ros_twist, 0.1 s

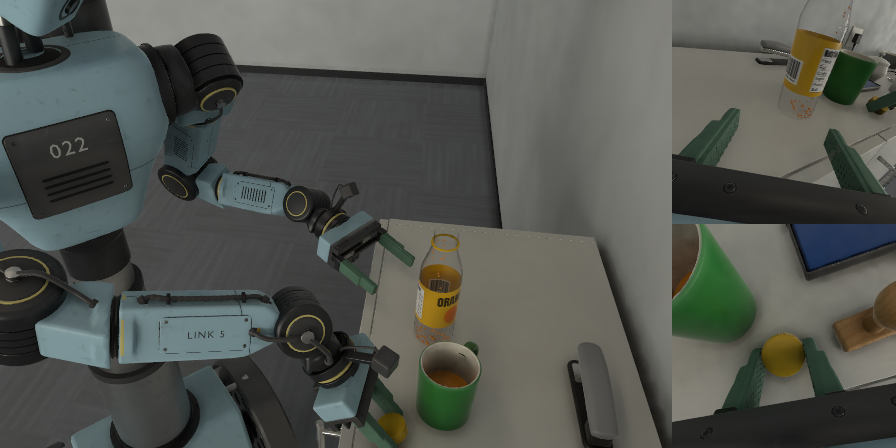R 530 219 17, 43 36 -83, 64 -77 -1, 39. L 315 395 44, 97 17 -19, 17 -99 1, 88. Camera 842 -79 674, -66 46 -60, 58 82 -1

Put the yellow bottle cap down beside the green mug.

right_twist: {linear: {x: -0.002, y: 0.002, z: -0.003}, angular: {x: 0.00, y: 0.00, z: 0.00}}
right_gripper: {position: 0.038}
left_twist: {linear: {x: 0.000, y: 0.000, z: 0.000}, angular: {x: 0.00, y: 0.00, z: 0.00}}
left_gripper: {position: 0.088}
